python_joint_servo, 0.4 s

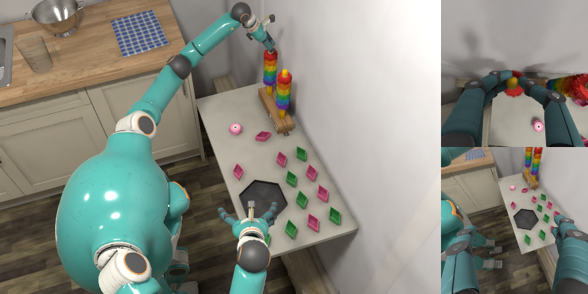R joints 62 66 -14 125 115 -71 74, 367 -80 360, 3 81 -58, 100 -5 -2, 126, tips 0 -75 146, 12 74 147, -12 74 147. L joints 54 80 0 61 -117 87 -95, 545 675 316, 51 18 -84, 22 -97 -8, 12, tips 0 14 145, 12 -12 146, -12 -19 147. Torso joints 462. Base. Camera 319 -630 1349, -1 62 -78, 100 -7 -7
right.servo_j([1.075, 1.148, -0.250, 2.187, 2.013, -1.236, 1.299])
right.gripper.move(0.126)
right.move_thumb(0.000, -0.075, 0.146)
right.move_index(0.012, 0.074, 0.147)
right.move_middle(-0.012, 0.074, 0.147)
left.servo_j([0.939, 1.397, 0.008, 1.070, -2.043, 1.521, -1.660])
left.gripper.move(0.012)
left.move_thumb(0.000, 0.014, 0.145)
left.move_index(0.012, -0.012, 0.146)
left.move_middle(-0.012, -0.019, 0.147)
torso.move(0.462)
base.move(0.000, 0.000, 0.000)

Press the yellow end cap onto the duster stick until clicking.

right.servo_j([1.078, 1.147, -0.253, 2.186, 2.011, -1.236, 1.300])
left.servo_j([0.894, 1.390, 0.020, 1.084, -2.035, 1.493, -1.653])
left.gripper.move(0.000)
left.move_thumb(0.000, -0.004, 0.136)
left.move_index(0.012, 0.000, 0.141)
left.move_middle(-0.012, -0.001, 0.140)
